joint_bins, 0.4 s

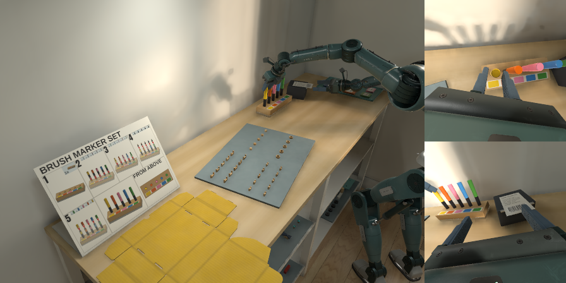R joints 79 -9 -114 47 -45 -16 -34, 654 209 108, 67 72 -18, 73 -68 0, 110. L joints 105 6 114 62 -90 -57 123, 603 558 153, 48 13 -86, 27 -96 1, 30. Torso joints 352. Base. Camera -836 1264 795, 82 -23 -53, -27 -96 0

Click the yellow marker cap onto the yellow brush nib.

127 128 129 127 126 128 129 255 151 109 124 164 122 120 116 69 129 128 128 128
